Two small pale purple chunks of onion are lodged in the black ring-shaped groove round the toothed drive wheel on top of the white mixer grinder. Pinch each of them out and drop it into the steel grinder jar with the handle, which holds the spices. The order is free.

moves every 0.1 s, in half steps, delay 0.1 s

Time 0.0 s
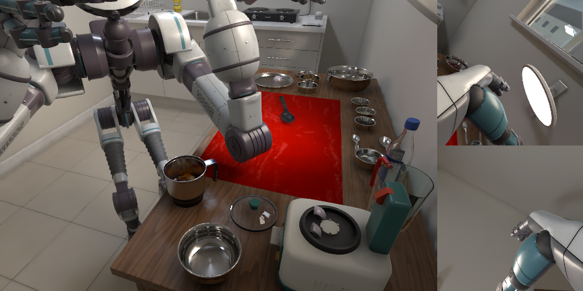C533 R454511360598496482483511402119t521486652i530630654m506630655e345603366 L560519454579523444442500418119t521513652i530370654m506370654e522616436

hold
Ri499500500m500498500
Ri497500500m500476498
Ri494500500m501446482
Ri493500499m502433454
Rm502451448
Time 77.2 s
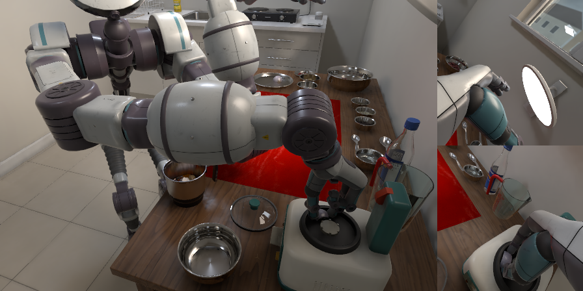C533 R555611357487599497598513516010t521537653i523581654m509554587e428563378 L560519454580523444442500418119t521513652i530370654m506370654e521616436

hold
R498502499500488500500t501501500i500499500
R495500495501476498500t500499500i500499500
R495502495503474495500i500501500
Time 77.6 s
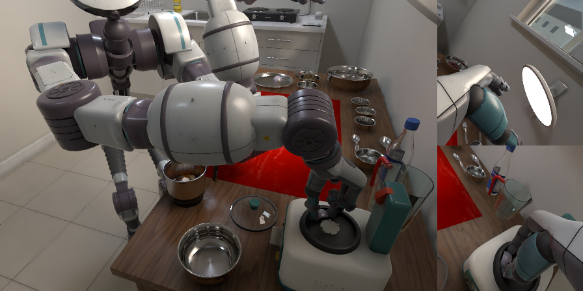C533 R555611357487599497597513521010t521537653i523581654m509554586e429563378 L560519454580523444443500418119t521513652i530370654m506370654e521616436

R497502495502480493500e500504500
R498504499501488496500t500499500i500502500
Rt500498500
hold
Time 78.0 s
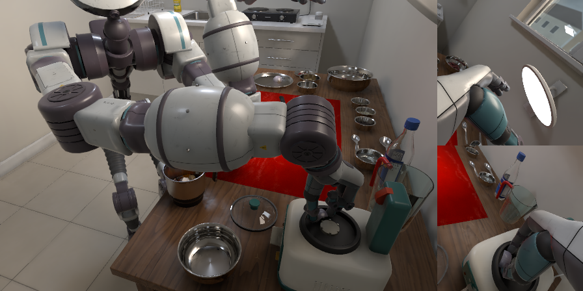C533 R554611357491600496594510533012t521536653i523582654m509554586e429564378 L560519454580523444443500418119t521513652i530370654m506370654e521616436

hold
hold
R500500500
Ri499502500
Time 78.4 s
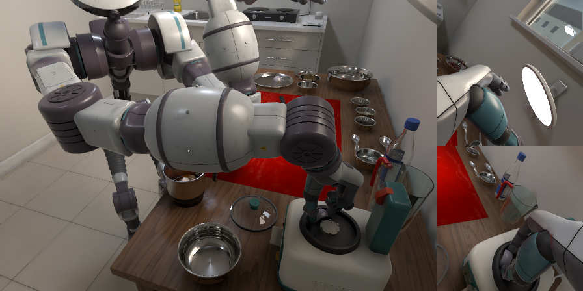C533 R554611357491600496594510533014t521534653i523582654m509554586e429564378 L560519454580523444442500418119t521513652i530370654m506370654e521616436

hold
hold
Rt500504500i500499501m499500507
Rt500506500i500498501
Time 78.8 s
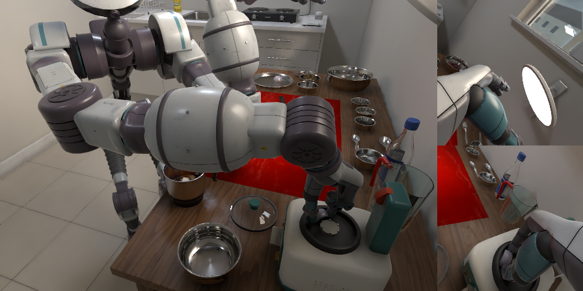C533 R554611356491600497594510533014t521534653i523583654m509554586e429564378 L560519454580523444442500418119t521513652i530370654m506370654e521616436

Ri500497501
Rt500505500i501494500
Rt500505500i501493500
Rt500505500i501493500
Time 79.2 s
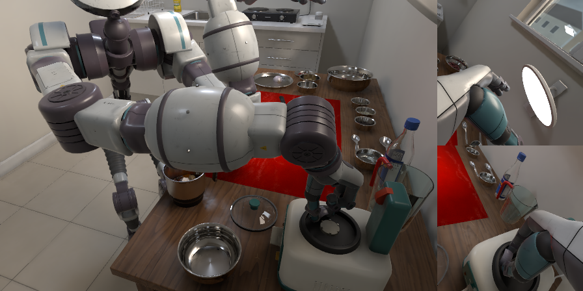C533 R555611357491600496594510533006t521540654i523579655m508554593e429564378 L560519454580523444442500418119t521513652i530370654m506370654e521616436

Rt500501499i500498499m500500499
Rm500500498
hold
Rm500500498
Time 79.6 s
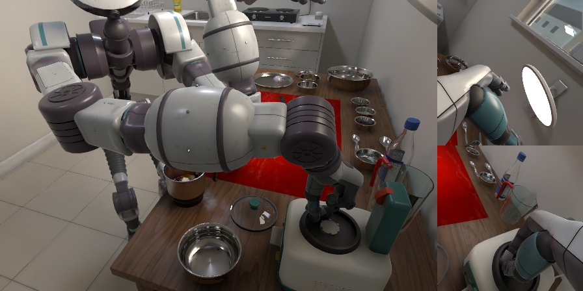C533 R554611357491600496594510533005t521540653i524577655m508554592e429564378 L560519454580523444442500418119t521513652i530370654m506370654e521616436

hold
hold
R500500502499504504500
R501500504498508507500t500500501m500500501
R499500506498510507500t500499500i500501500
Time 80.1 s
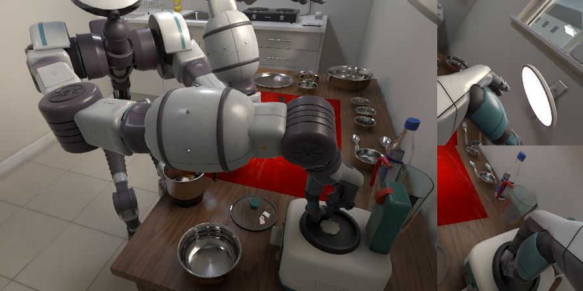C533 R554611357490599496594511533005t521540653i524577655m508555590e429564378 L560519454580523444443500418119t521513652i530370654m506370654e521616436

R499500506499508502500i500501500
R499500502i500499500
Rt500501500i500499500
hold
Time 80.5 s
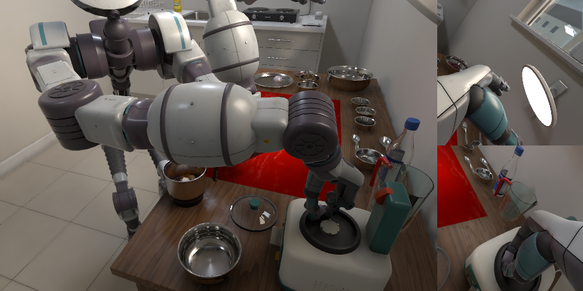C533 R554611358487599496595513527006t521539653i524577655m508555591e429563378 L560519454580523444442500418119t521513652i530370654m506370654e521616436

Rt501501500
hold
hold
hold
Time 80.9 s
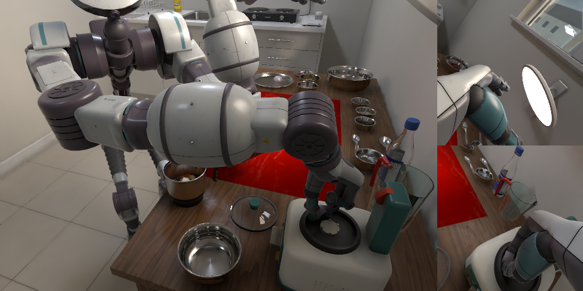C533 R554611358487599496595513527006t521539653i524577655m508555591e429563378 L560519454580523444443500418119t521513652i530370654m506370654e521616436

R500500500501500498500t501502500i500499500m500500501
R498500500501502496500i500498500m500499500
R498502500501502494500m500500499
R498502500502502493500m500500498
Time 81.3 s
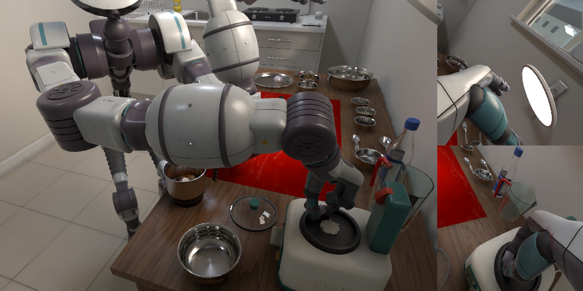C533 R554611358489599496596512527005t521540653i523577655m508554592e428563377 L560519454580523444442500418119t521513652i530370654m506370654e521616436

R498502500502500493500
R498500500502500493500
R498498500502500493500m500500499
R496498501504500491500
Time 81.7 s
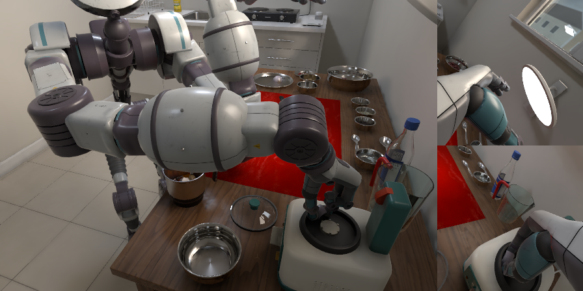C533 R554611358493600498596507527005t521540653i523577655m508554590e425565375 L560519454580523444442500418119t521513652i530370654m506370654e521616436

R496498501504500491500e476504487
R498500499502500491500
R498498500502500493500
R498498500502502493500
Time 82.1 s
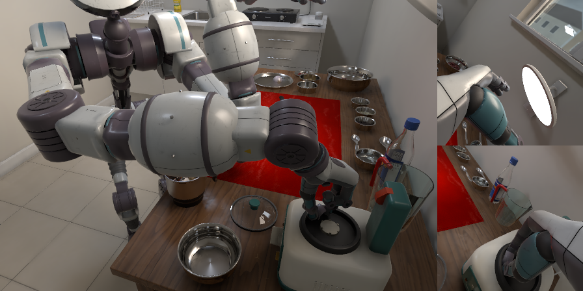C533 R554611358499600500596501527005t520540653i523577655m508555589e421566373 L560519454580523444442500418119t521513652i530370654m506370654e521616436

hold
hold
hold
hold
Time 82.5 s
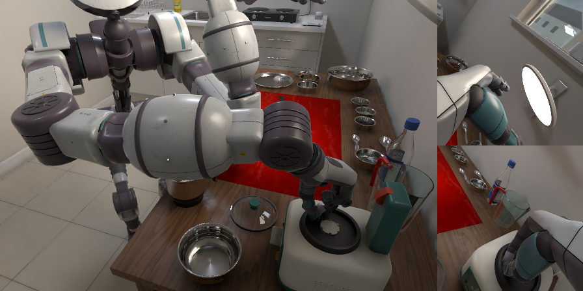C533 R554611358502600501597498526005t520540653i523577655m508555589e419567372 L560519454580523444442500418119t521513652i530370654m506370654e521616436

hold
hold
hold
hold
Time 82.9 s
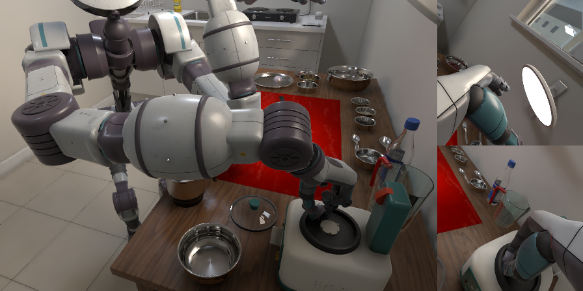C533 R554611358502600501597498526005t521540653i523577655m508555589e419567372 L560519454580523444442500418119t521513652i530370654m506370654e521616436

hold
R500502500
R502502500499504504500t501502499i500497499m500500499
R503504497498510509500t502504499i501495499m500500498
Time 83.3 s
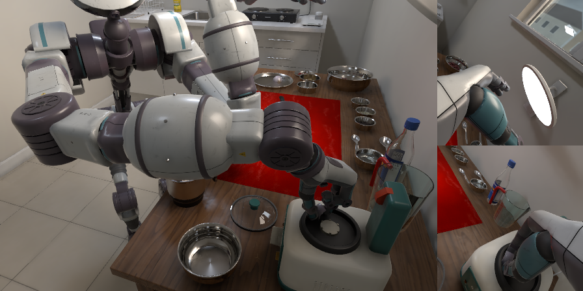C533 R554611358502600501597498526005t521540653i523577655m508555589e419567372 L560519454580523444442500418119t521513652i530370654m506370654e521616436

R505504497498514509500t501504499
R505502497498514507500
R501504498497506505500m500500499
R500504500499496502500
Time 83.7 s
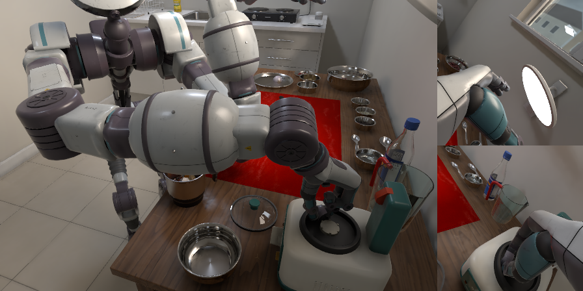C533 R554611357497600499598503518005t521540653i524576655m508555588e421565373 L560519454580523444443500418119t521513652i530370654m506370654e521616436

R498504500500488500500
R498504500501486498500
R498504500501490498500
R498504500500494500500
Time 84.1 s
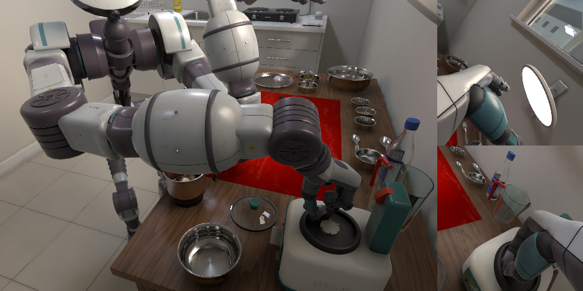C533 R554611357496600499597504524004t521541653i524576655m508555587e423565374 L560519454580523444443500418119t521513652i530370654m506370654e521616436

R498502500500496500500
hold
hold
R498502500
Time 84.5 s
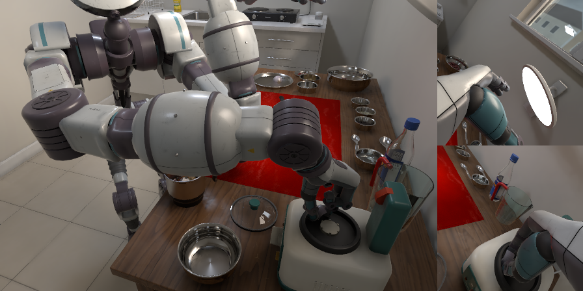C533 R554611357497600499596504527004t521541653i524577655m508555587e423566374 L560519454580523444442500418119t521513652i530370654m506370654e521616436

R498502500501500498500
R498500500501500496500
hold
hold
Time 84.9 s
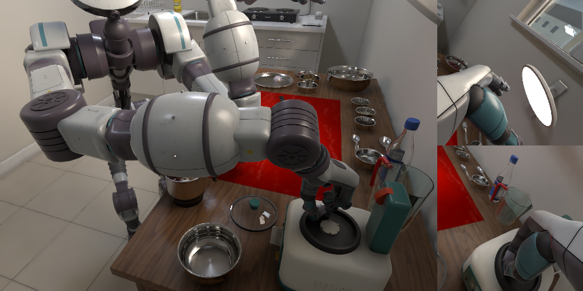C533 R554611357498600499596502527004t521541653i524577655m508555587e422567374 L560519454580523444442500418119t521513652i530370654m506370654e521616436

hold
Rt501502500i500497499
Rt500501500i500499500
Rt500499500i500501500
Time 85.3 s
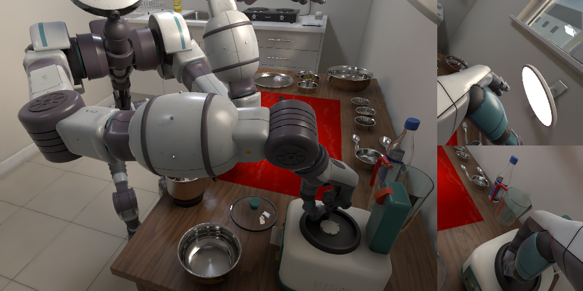C533 R554611357498600499596502527004t520541653i524577655m508555587e421567373 L560519454580523444442500418119t521513652i530370654m506370654e521616436

hold
Rt500499500i500501500
R500500500t500498500i500501500
Rt501497500i500502500
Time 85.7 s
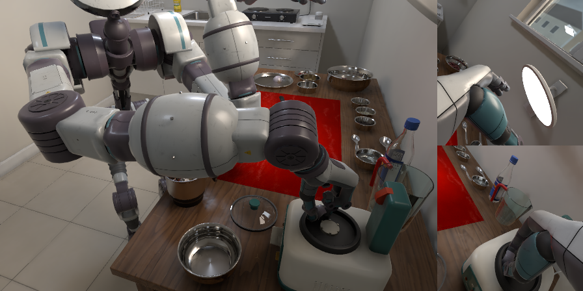C533 R554611357498600499596502527006t520540653i524578656m508555587e421567373 L560519454580523444442500418119t521513652i530370654m506370654e521616436

hold
Rt501497500
Rt501497500
hold
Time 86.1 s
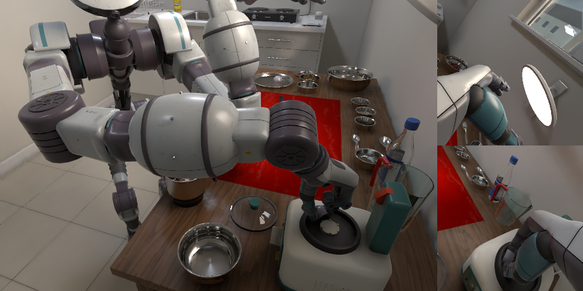C533 R554611357498600499596502527008t520539653i524580656m508555587e421567373 L560519454580523444443500418119t521513652i530370654m506370654e521616436

R500498498t501497501
Rt501497501
Rt501497501
hold
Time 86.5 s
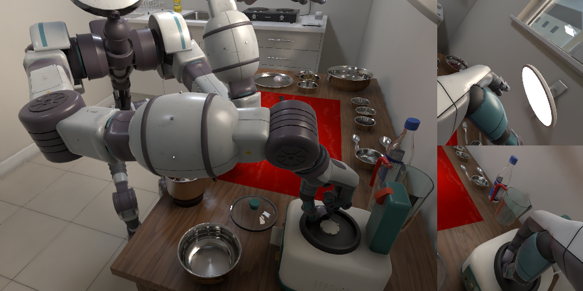C533 R554611357498600499596502527010t520537653i524580656m508555587e422567373 L560519454580523444443500418119t521513652i530370654m506370654e521616436

hold
R500498500499496502500
R498496499498490507500
R498496499496486509500
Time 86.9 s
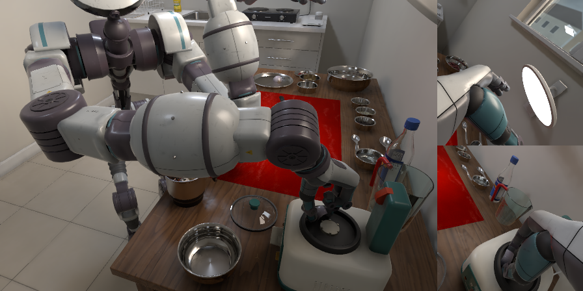C533 R554611357497600499596503529010t520537653i524580656m508555587e422567374 L560519454580523444443500418119t521513652i530370654m506370654e521616436

R498496499496486507500
R496496499498486507500
R495496497497486505500
R495498497497486505500
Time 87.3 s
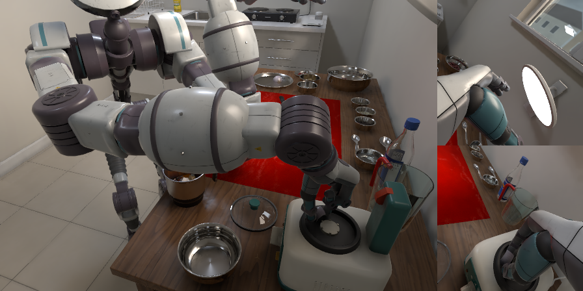C533 R553610357493600496593508537010t521536653i524580656m508555587e427565377 L560519454580523444443500418119t521513652i530370654m506370654e521616436

R496500499499486502500
R495498497499486502500t501500500
R495500497499488502500
hold
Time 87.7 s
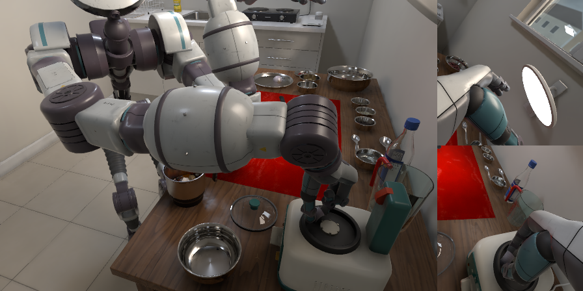C533 R552610356491599494588511547010t521536653i524580656m508555587e430565378 L560519454580523444443500418119t521513652i530370654m506370654e521616436

R500500500500498500500
hold
Rt499500500
Rt499501500m500500502
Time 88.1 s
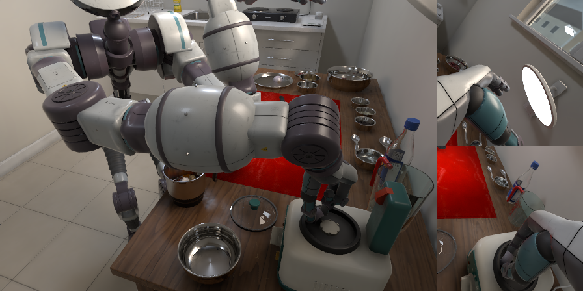C533 R552610356491599493587511549010t521537653i524580656m508555587e431564379 L560519454580523444443500418119t521513652i530370654m506370654e521616436

hold
Rt501501500i500497499m500500506
R500502500502498500500t501501500i500495499m500500504e502490501
R500504500t501502500i500495499m500500501e498488500
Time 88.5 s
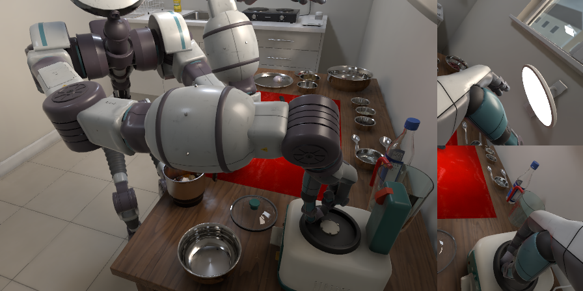C533 R552610356491599493587511549009t521538653i524579655m508554591e431564379 L560519454580523444442500418119t521513652i530370654m506370654e521616436

R502504500503498497500t501500500i500499500m500500501e500492500
R502506500503496495500t500501500i500501500e500500498
R502504500503496495500
R500506500503498495500
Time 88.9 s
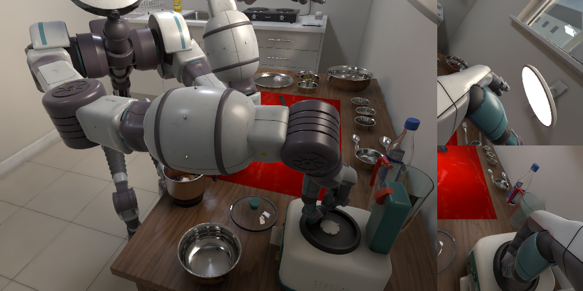C533 R552611356494600495586508551007t522538653i524577655m508554593e431563379 L560519454580523444442500418119t521513652i530370654m506370654e521616436

hold
hold
R500500502
hold
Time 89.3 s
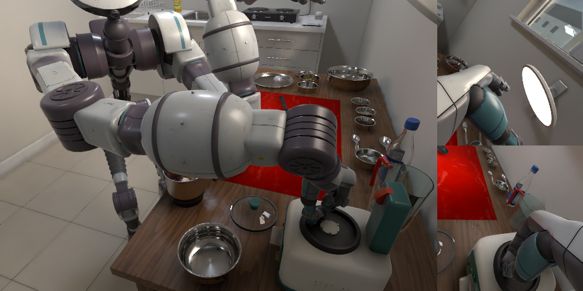C533 R552611356495600496586506551007t521539653i524577655m508554593e430564379 L560519454580523444442500418119t521513652i530370654m506370654e521616436

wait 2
Ri500499500
R500502500501502498500i500496500
R500502500503506497500t500499500
R500502498503506497500t500503499i500499499m500500499
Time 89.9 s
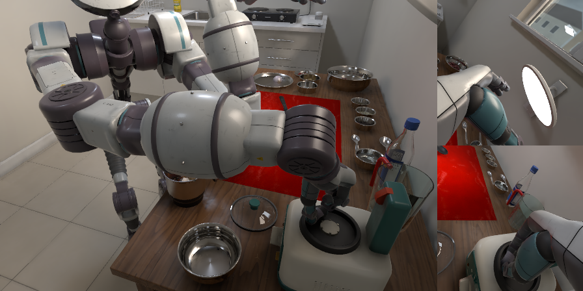C533 R552611356496600497586505551006t521538653i524576655m508554593e429564378 L560519454580523444442500418119t521513652i530370654m506370654e521616436

R500502498501506498500i500500499m500500497
R500502500t500505499i500499499m500500496
R500500500500502498500m500500496
Ri500497500m500500497
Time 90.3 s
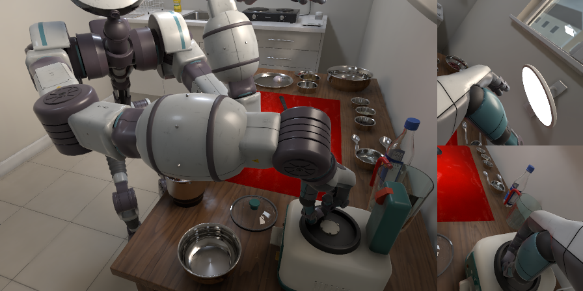C533 R552611356497600498588503548005t521540653i524576654m508555590e427565377 L560519454580523444442500418119t521513652i530370654m506370654e521616436

R498500500503498495500
R498498500506496490500
R495498497509494487500
R495496497509494487500
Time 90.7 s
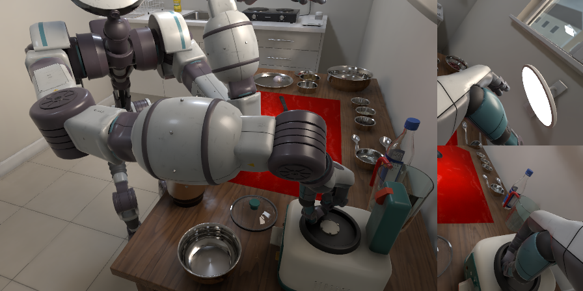C533 R552611356502600501587498549005t521540653i524576655m509555588e425566376 L560519454580523444442500418119t521513652i530370654m506370654e521616436

R495496497507494488500
R496496499507492488500
R496496499507492488500
R496498499510494489500
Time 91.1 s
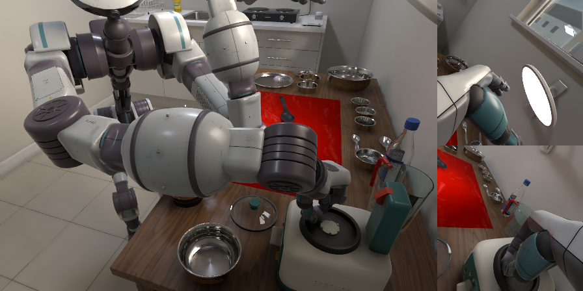C533 R552610356510599507584488553004t521541653i524576655m509555588e422570374 L560519454580523444442500418119t521513652i530370654m506370654e521616436

R498498499506498492500
hold
hold
hold
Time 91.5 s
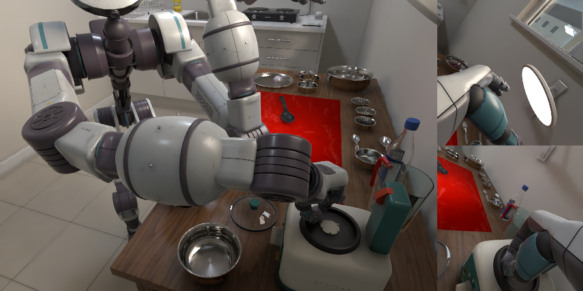C533 R551610356515598510582482554004t521541653i524576655m509555588e421573373 L560519454580523444442500418119t521513652i530370654m506370654e521616436

hold
Rt501502500m500500499
hold
R500500500
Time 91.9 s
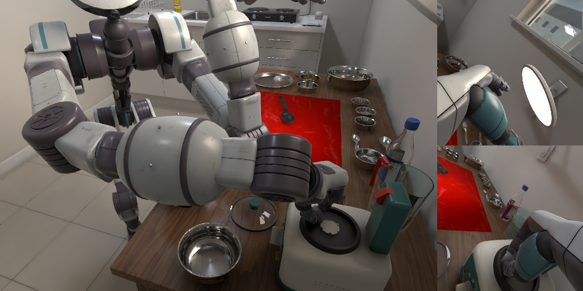C533 R551610356515598510582482554004t521541653i524576655m509555587e421573373 L560519454580523444442500418119t521513652i530370654m506370654e521616436

hold
hold
hold
hold
